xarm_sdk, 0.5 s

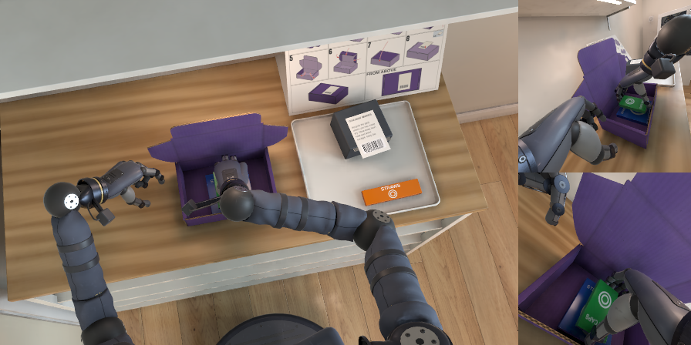R 551 14 856, 0 0 -100, 100 -5 0, 90, tips 15 -10 124, 21 96 125, 4 96 125, -13 95 122, -27 90 109. L 556 183 932, -19 -40 -90, -68 71 -17, 29, tips 15 -17 125, 15 -77 125, 6 -44 74, -10 -40 66, -21 -39 59. Base. Camera 152 39 2115, 31 -9 -95, -25 -97 1
right.set_servo_cartesian([550.6, 14.1, 856.3, -179.8, 0.1, 87.1])
right.set_gripper_position(798)
right.move_thumb(14.7, -9.6, 123.8)
right.move_index(20.9, 95.5, 125.4)
right.move_middle(3.8, 95.6, 125.2)
right.move_ring(-12.7, 95.4, 121.7)
right.move_little(-27.2, 89.9, 108.9)
left.set_servo_cartesian([555.9, 182.9, 932.4, -169.0, -23.8, -140.7])
left.set_gripper_position(254)
left.move_thumb(14.7, -16.6, 124.6)
left.move_index(14.7, -77.0, 125.5)
left.move_middle(6.4, -43.6, 73.8)
left.move_ring(-9.9, -40.0, 66.0)
left.move_little(-21.4, -38.7, 59.4)
base.move(0.0, 0.0, 0.0)

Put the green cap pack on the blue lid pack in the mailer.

right.set_servo_cartesian([550.4, 13.5, 836.2, -179.9, -0.2, 87.3])
right.set_gripper_position(665)
right.move_thumb(14.1, 3.9, 127.0)
right.move_index(20.6, 87.5, 126.5)
right.move_middle(3.8, 91.1, 125.3)
right.move_ring(-12.6, 93.2, 121.4)
right.move_little(-27.6, 91.3, 108.3)
left.set_servo_cartesian([555.8, 182.8, 932.5, -169.0, -23.8, -140.7])
left.set_gripper_position(251)
left.move_thumb(14.8, -16.3, 124.8)
left.move_index(15.2, -76.2, 125.4)
left.move_middle(6.4, -43.6, 73.9)
left.move_ring(-10.0, -40.1, 65.7)
left.move_little(-20.7, -39.0, 58.9)
base.move(-0.2, 0.0, 0.0)
